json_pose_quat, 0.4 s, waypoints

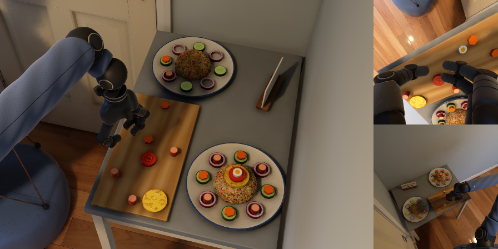R 379 -544 80, 4 1 -100, 98 17 4, 26, tips 0 -25 158, 15 23 160, -15 23 160. Base. Camera 54 -1270 1181, 36 48 -80, 81 -58 2
{"arm": {"position": [0.379, -0.544, 0.080], "rotation": [0.012, 0.644, 0.765, 0.016], "gripper": 0.026, "thumb": [0.000, -0.025, 0.158], "index": [0.015, 0.023, 0.160], "middle": [-0.015, 0.023, 0.160]}, "base": [0.000, 0.000, 0.000]}

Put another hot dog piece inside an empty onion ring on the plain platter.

{"arm": {"position": [0.304, -0.601, 0.064], "rotation": [0.008, 0.647, 0.762, 0.006], "gripper": 0.025}}
